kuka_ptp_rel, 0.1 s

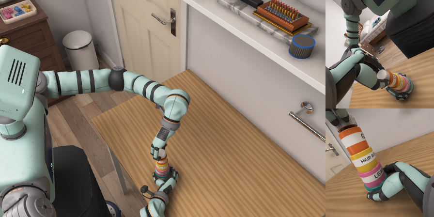R joints 38 52 -60 106 15 -5 115, 461 -43 20, -9 92 -37, 100 9 0, 52, tips 14 8 105, 19 72 105, 4 73 105. L joints 85 23 -53 72 -109 114 69, 460 -42 164, 0 -1 -100, 75 66 0, 25, tips 13 -20 104, 18 -57 105, 3 -59 105. Torso joints 217. Base. Camera 353 -604 1062, 14 64 -76, 96 -27 -4

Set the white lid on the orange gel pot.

R: GRIP(37.3)
L: PTP_REL {A1 3.69, A2 -1.50, A3 -4.70, A4 -4.91, A5 1.81, A6 4.61, A7 -12.43}
L: GRIP(10.5)
L: SET_thumb({thumb_x 0.0, thumb_y 1.7, thumb_z 1.0})
